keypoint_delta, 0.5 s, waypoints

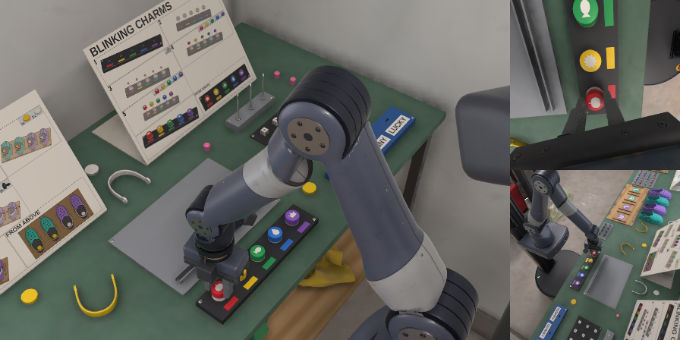R -69 1033 699, 1 100 1, 89 -1 -45, 29. Base. Camera 1874, 0 71 70, 100 0 0

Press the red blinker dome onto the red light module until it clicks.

R500506500507500496491500504 B500500500
